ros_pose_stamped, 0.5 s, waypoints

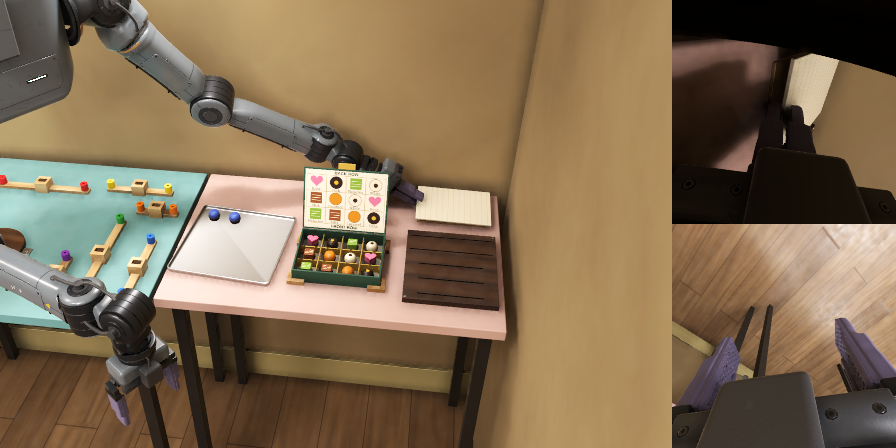R 575 -96 82, 0 0 -100, 0 -100 0, 94. L 493 771 22, 72 49 -49, 41 28 87, 8. Base. Camera 1387 -464 1131, -54 57 -62, 72 69 0
right_pose: {position: {x: 0.5755, y: -0.0958, z: 0.0816}, orientation: {x: -1.000, y: 0.000, z: 0.000, w: 0.000}}
right_gripper: {position: 0.0940}
left_pose: {position: {x: 0.4935, y: 0.7707, z: 0.0222}, orientation: {x: 0.404, y: 0.764, z: 0.445, w: 0.234}}
left_gripper: {position: 0.0083}
base: {forward: 0.0000, left: 0.0000, turn_left: 0.000}

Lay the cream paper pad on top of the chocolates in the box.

right_pose: {position: {x: 0.5752, y: -0.0960, z: 0.0815}, orientation: {x: -1.000, y: 0.000, z: 0.000, w: 0.000}}
left_pose: {position: {x: 0.4935, y: 0.7707, z: 0.0806}, orientation: {x: 0.398, y: 0.753, z: 0.464, w: 0.244}}
left_gripper: {position: 0.0066}
